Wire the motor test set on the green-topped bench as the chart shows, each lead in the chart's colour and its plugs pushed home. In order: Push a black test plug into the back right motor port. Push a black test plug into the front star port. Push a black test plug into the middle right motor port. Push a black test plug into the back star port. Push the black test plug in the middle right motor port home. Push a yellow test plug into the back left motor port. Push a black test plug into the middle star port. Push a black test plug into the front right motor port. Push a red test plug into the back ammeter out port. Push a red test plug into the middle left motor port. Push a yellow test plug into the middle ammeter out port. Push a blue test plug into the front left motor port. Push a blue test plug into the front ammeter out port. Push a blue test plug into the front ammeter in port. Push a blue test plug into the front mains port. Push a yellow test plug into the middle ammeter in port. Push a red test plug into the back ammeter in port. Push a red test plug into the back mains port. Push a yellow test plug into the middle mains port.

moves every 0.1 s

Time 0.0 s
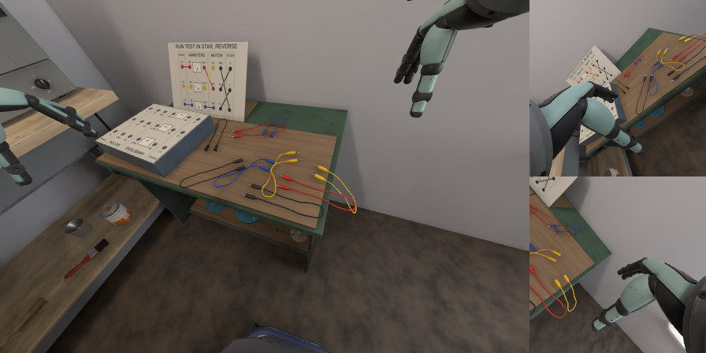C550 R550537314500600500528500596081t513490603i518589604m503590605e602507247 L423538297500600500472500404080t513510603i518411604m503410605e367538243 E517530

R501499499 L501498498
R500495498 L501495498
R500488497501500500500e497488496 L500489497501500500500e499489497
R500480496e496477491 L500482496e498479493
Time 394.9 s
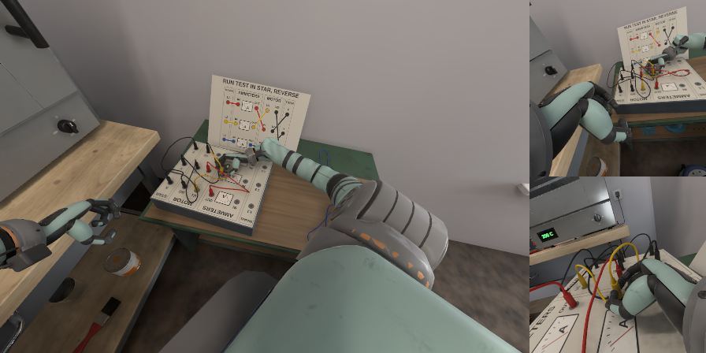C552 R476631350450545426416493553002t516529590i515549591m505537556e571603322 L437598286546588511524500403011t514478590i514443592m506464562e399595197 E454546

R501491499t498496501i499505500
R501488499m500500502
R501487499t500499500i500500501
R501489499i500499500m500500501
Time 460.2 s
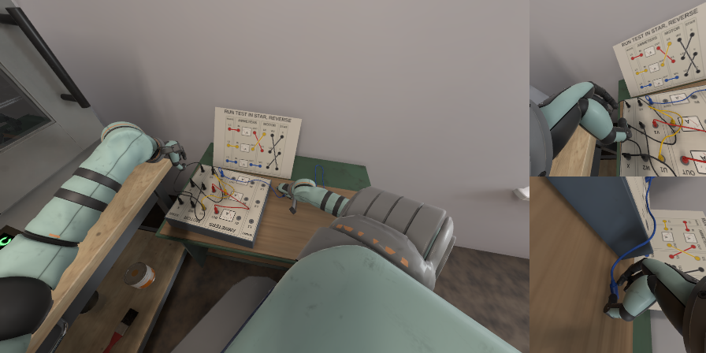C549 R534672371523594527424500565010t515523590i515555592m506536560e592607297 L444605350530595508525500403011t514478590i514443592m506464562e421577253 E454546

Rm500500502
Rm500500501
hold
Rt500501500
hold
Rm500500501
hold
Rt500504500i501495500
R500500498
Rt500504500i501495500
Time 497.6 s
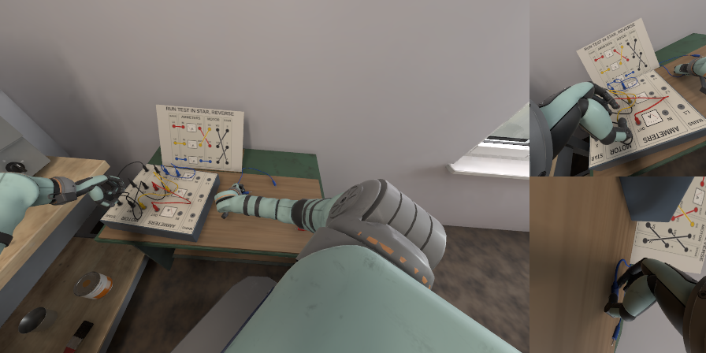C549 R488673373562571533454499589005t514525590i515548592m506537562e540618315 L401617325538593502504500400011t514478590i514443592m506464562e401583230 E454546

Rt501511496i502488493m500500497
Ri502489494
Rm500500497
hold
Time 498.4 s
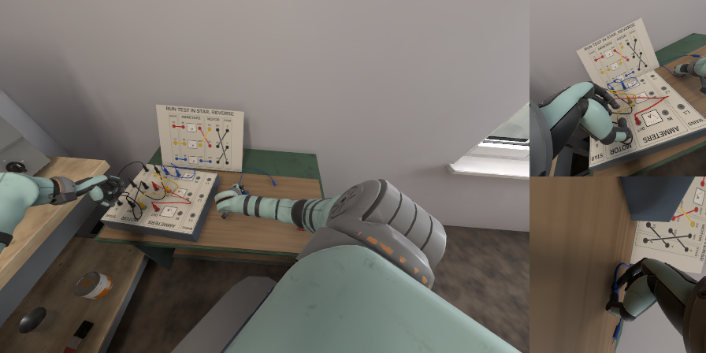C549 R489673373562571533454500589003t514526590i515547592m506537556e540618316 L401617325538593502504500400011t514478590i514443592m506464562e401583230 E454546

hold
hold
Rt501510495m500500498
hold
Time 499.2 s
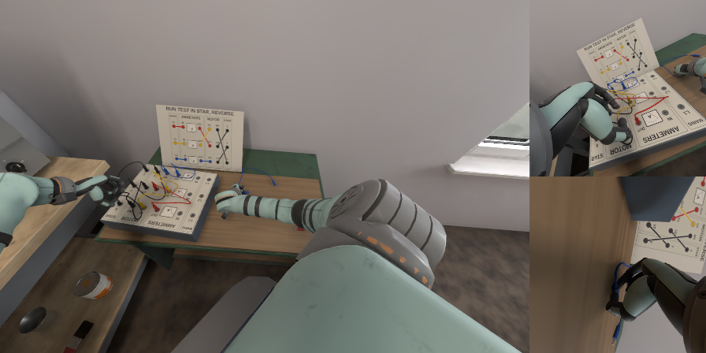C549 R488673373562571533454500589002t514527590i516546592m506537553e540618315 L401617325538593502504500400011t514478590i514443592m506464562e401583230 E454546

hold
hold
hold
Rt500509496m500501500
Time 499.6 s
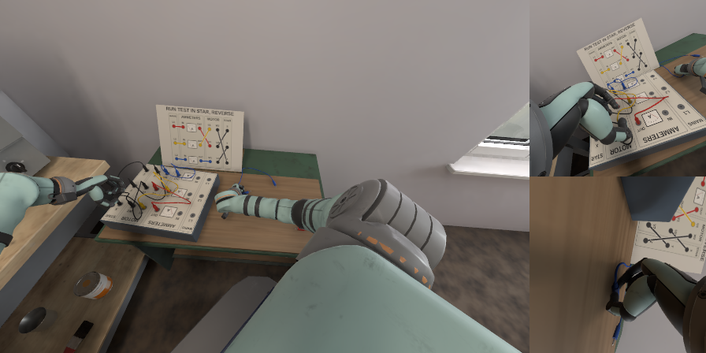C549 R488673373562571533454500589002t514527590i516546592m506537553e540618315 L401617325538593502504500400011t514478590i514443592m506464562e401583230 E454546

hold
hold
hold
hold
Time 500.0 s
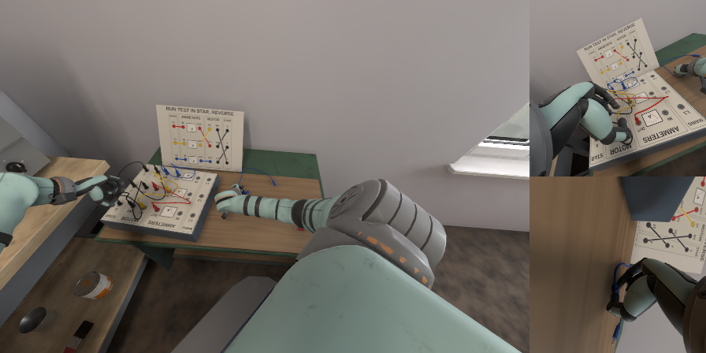C549 R488673373562571533454500589003t513527590i516546592m506538553e540618315 L401617325538593502504500400011t514478590i514443592m506464562e401583230 E454546

hold
hold
hold
R500489498499499500500e504497503
R498475497499498502500e508496504
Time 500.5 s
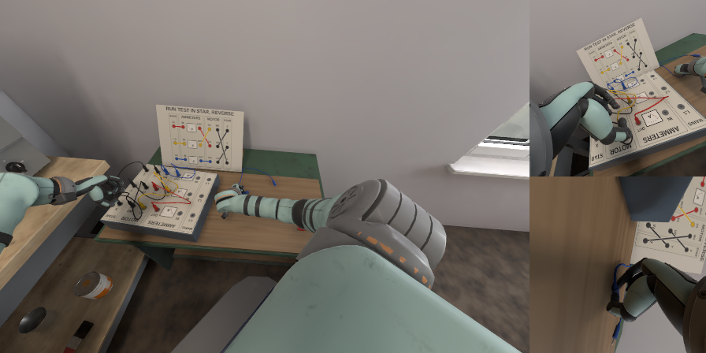C549 R488672373562572532453500588003t513527590i516546592m506538553e541618316 L401617325538593502504500400011t514478590i514443592m506464562e401583230 E454546

R490462496497494506500e512495506
R481453494494490510500e512494509
R476449493492488512500e508493511
R474448493490487513500e503491512
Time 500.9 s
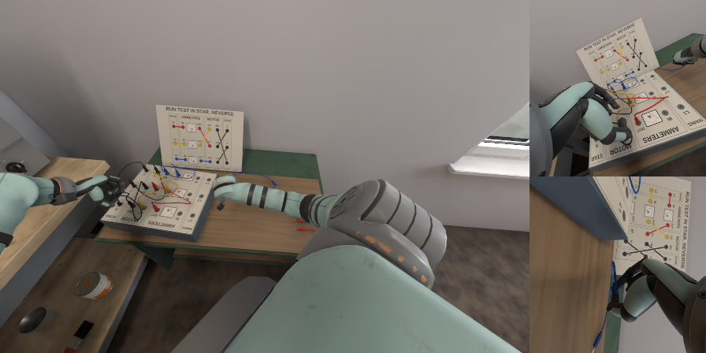C549 R480653370547582533442500581003t512527590i515546592m506538553e546616319 L401617325538593502504500400011t514478590i514443592m506464562e401583230 E454546

R472448493489487514500e497490513
R470451492488489514500e490491512
R465465488485493516500e481495507
R460479485483498518500e475499502
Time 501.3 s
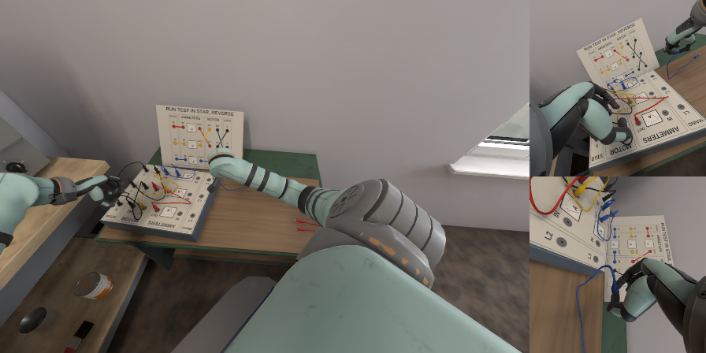C549 R466635366522595522430500571003t512527590i516546592m506538553e542613323 L401617325538593502504500400011t514478590i514443592m506464562e401583229 E454546

R458487483482501519500
R457491483481502520500t501509496i502488492
R458493485481503520500
R457494487482503520500
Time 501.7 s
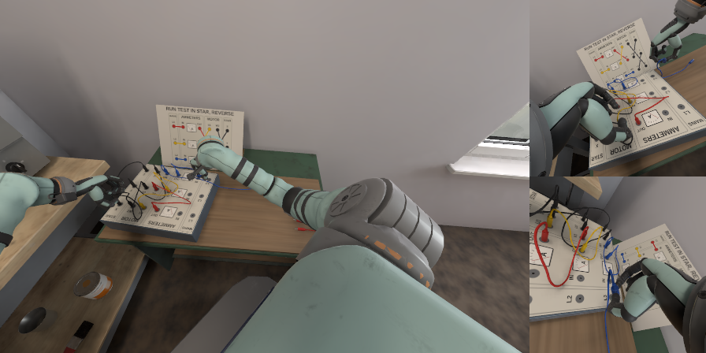C549 R446631358493599493432501573002t511527590i517545592m506538553e531613322 L401617325538593502504500400011t514478590i514443592m506464562e401583229 E454546

R456496490483503521500i501490493
R458500496483503521500
R474504513483503520500
R494508530484503520500
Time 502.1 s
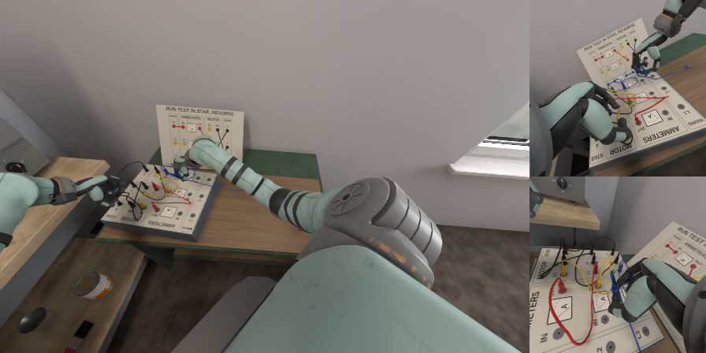C549 R428631358464587467434501575002t510527590i516545592m506538553e523612320 L401617325538593502504500400011t514478590i514443592m506464562e401583230 E454546

R511513540487503518500
R519518542490503514500
R516524533493503510500
R510527521496502507500
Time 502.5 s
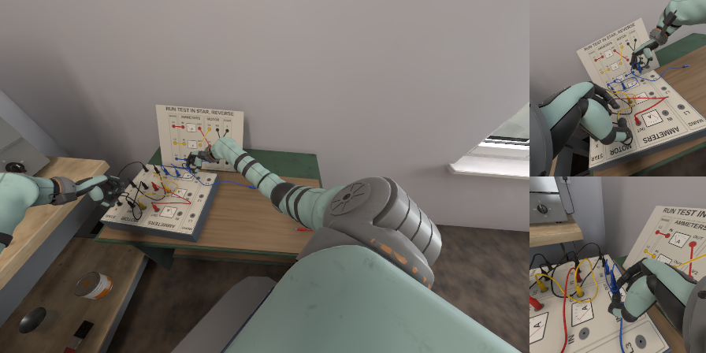C549 R432639374445571455437500578002t510527590i516545592m506538553e523610323 L401617324537593502504500400011t514478590i514443592m506464562e400583229 E454546

R506523512498501504500
R504517506499501502500
R502508502
hold
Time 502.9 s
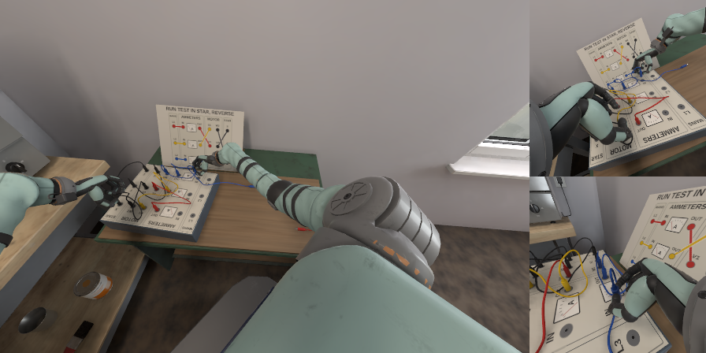C549 R434647378442567454437500578002t510527590i516546592m506538553e521608324 L401617324538593502504500400011t514478590i514443592m506464562e401583229 E454546

Rt503507497
Rt503504499i501494496
R500497498500499500500t503503499i501495497
R498493492498493500500
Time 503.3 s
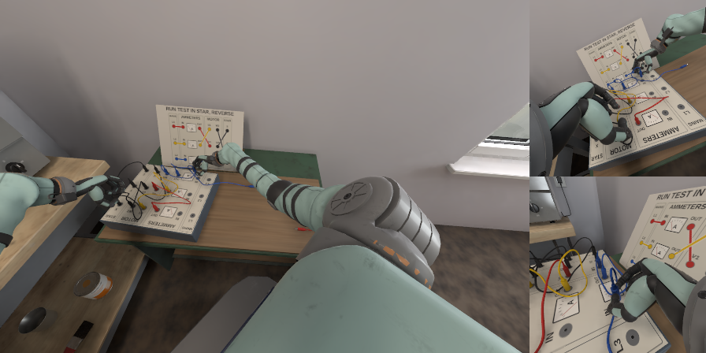C549 R434646378442567453437500578003t512526591i516546592m506538553e521608324 L401617324538593502504500400011t514478590i514443592m506464562e401583229 E454546

R496489486495488500500
R495489481494485500500t501505498i501494496
R494492479494483500500t501506497i502493495
R494499478494483500500t501507497i502492495
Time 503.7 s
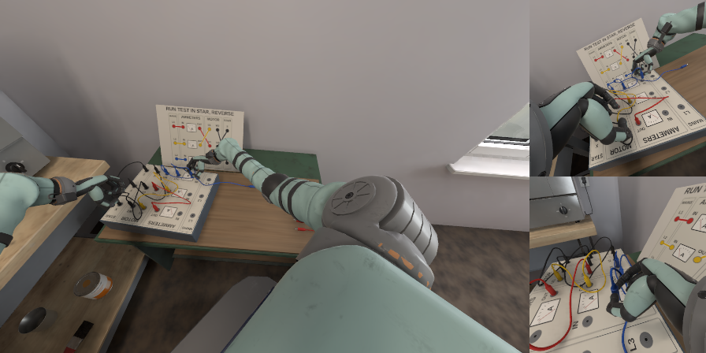C549 R432643370454562437422505562003t513526591i516546592m506538553e515603327 L401617325538593502504500400011t514478590i514443592m506464562e401583229 E454546

R495505479495484499500t501508496i502491494
R497508486497490499500t501509496
R500509492e476468509
R502504494500499499500i502489493e485478506
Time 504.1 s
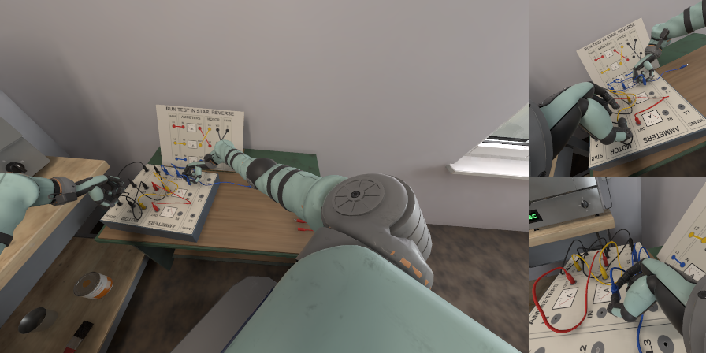C549 R430648364464559427413508549003t512526590i516546592m506538553e505591331 L401618325538593502504500400011t514478590i514443592m506464562e401583229 E454546

R503499496e494492502
Rt502508496i502491494
Rt502505498i500495497
Rt502504498
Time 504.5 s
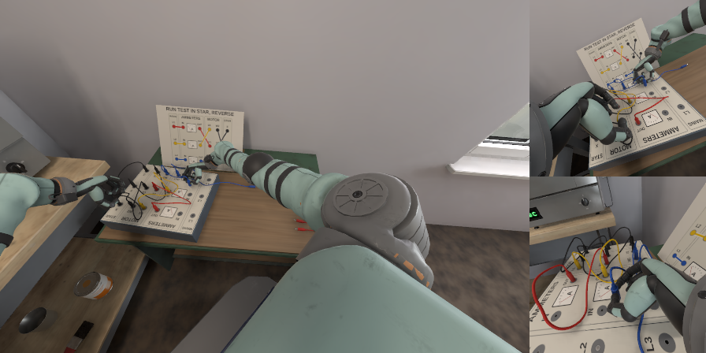C549 R430648364465559427413509549003t512526590i516546592m506538553e503589332 L401618325538593502504500400011t514478590i514443592m506464562e401583229 E454546

hold
hold
R501491499500502500500e512520494
R500482499500504500500e524537488
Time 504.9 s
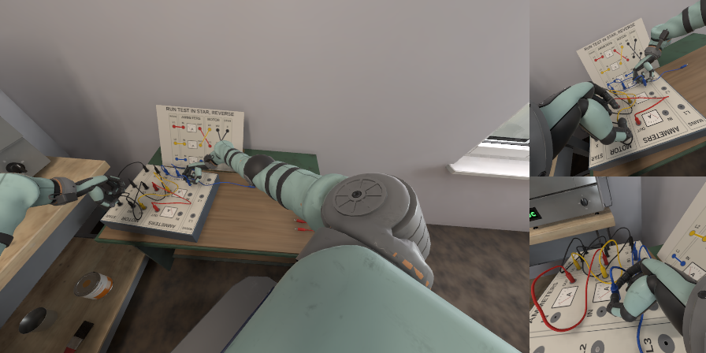C549 R430648364465559427413509549003t512526590i516546592m506538553e506593330 L401618325538593502504500400011t514478590i514443592m506464562e401583229 E454546

R501476496500505501500t501505497i501494496e524532488
R501468495500507501500t501506497i501493495
R500461496500508501500t501507497i502491495
R499463496499508501500t501508496i502490494
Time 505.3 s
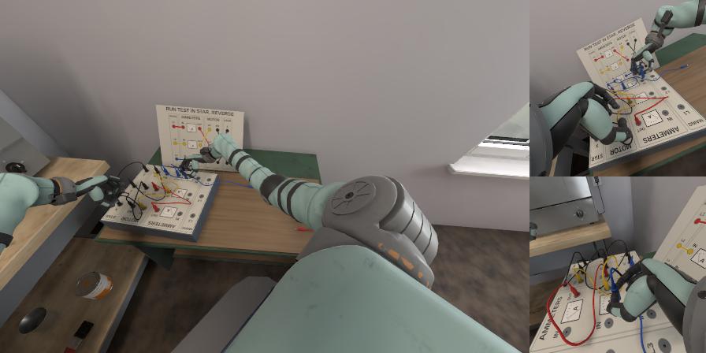C549 R430634364458560432419509558003t512526590i516546592m506538553e517605326 L401617324538593502504500400011t514478590i514443592m506464562e401583229 E454546

R499470496499507501500t503510495i502489494
R500491497500505500500t503511495
R502513498500503500500i501489493
R502524499499502501500t503510496i501490494
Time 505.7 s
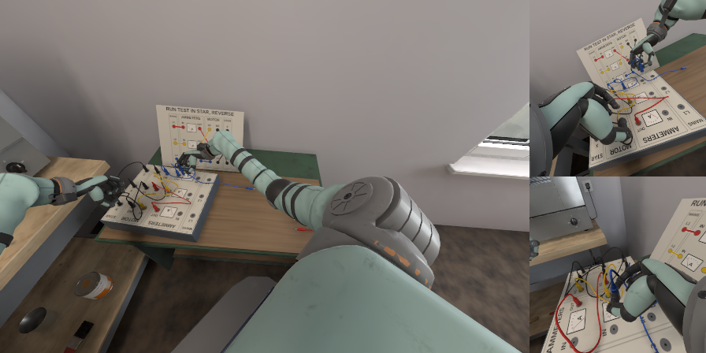C549 R429631363452559435424509565003t512526590i517545592m506538553e520608325 L401618325538593502504500400011t514478590i514443592m506464562e401583229 E454546

R502528499500502501500t503507497i501493496
R503530498500503500500t503508497i501492495
R503528499500504500500i501491494
R504519509500506500500t502510496i500490494
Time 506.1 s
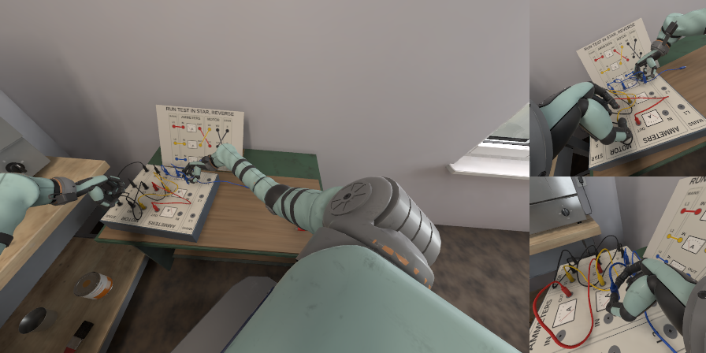C549 R430643363450559436426509567003t513526591i517545592m506538553e519610321 L401618325538593502504500400011t514478590i514443592m506464562e401583229 E454546

R506510519501508500500t502511495i501489493
R507503524501509500500t502512494
R507499525500509499500
R505497521500508499500
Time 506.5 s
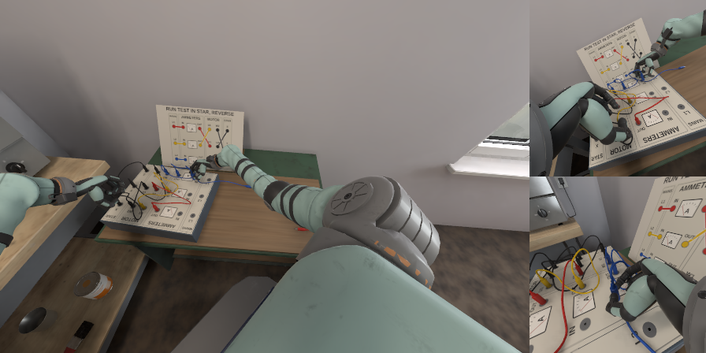C549 R433647374442559444436509576003t513526591i516545592m506538553e518607324 L401618325538593502504500400011t514478590i514443592m506464562e401583229 E454546

R504497515501506500500
R503498507t502510495i501490494
Rt502507497i501493496
Rt501506498i500494497
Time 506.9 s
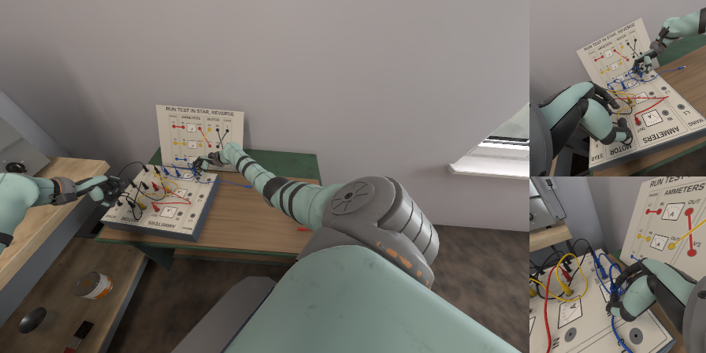C549 R433647378439559447440509580003t513526591i517545592m506538553e518606325 L401618325538593502504500400011t514478590i514443592m506464562e401583229 E454546

hold
hold
hold
hold
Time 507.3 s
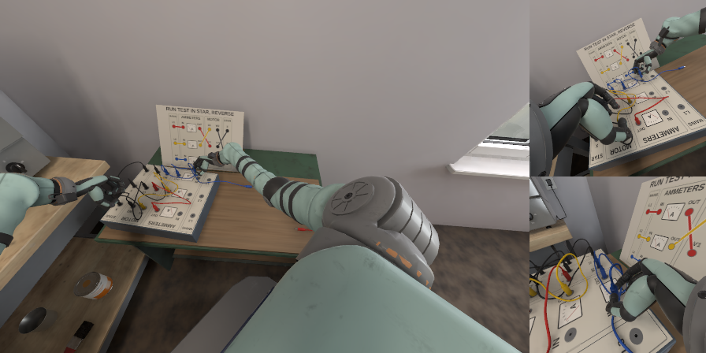C549 R433647378439559447440509580003t513526591i515545593m506538553e518606325 L401618325538593502504500400011t514478590i514443592m506464562e401583229 E454546

hold
hold
R502499499501500503500
R503501501503501506500
R502502500504500507500
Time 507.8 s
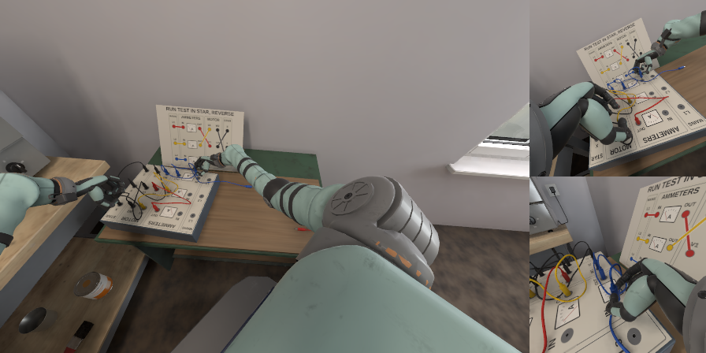C549 R434648379435557449440503580003t513526591i515545593m506538553e518607325 L401618325538593502504500400011t514478590i514443592m506464562e401583229 E454546

R501502498504500506500
R501501498502500504500
R501500497
R499498495
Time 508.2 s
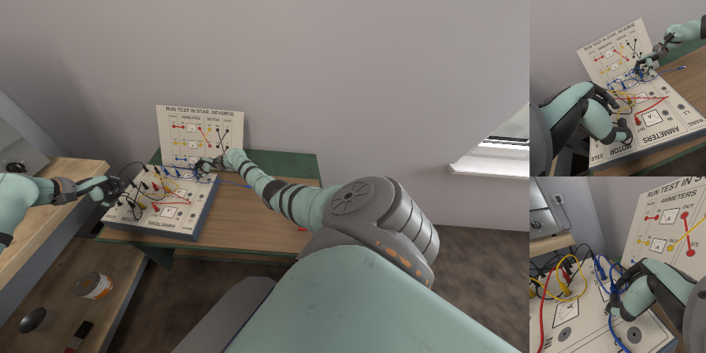C549 R434649379433555450440498580003t513526591i515545593m506538553e517607324 L401618325538593502504500400011t514478590i514443592m506464562e401583229 E454546

R498498494
R498498493
R498497493
R499498495
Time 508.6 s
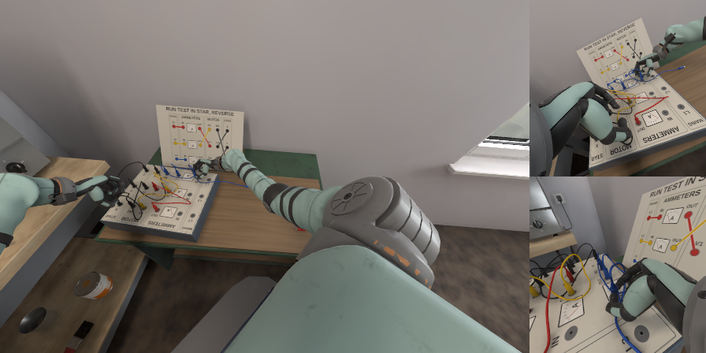C549 R433649377433555451440498580003t513526591i515545593m506538553e518609322 L401618325538593502504500400011t514478590i514443592m506464562e401583229 E454546

R500498497
R502496500t500506497
R503495502
R503496504
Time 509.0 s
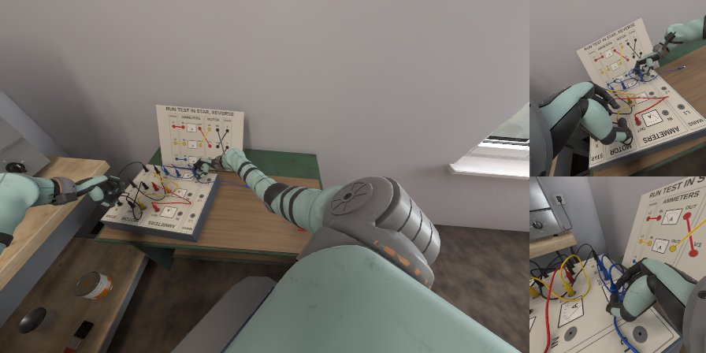C549 R433648377433555450440498580003t513526591i515545593m506538553e518609322 L401618325538593502504500400011t514478590i514443592m506464562e401583229 E454546

R503496504
R502496502
hold
hold
hold
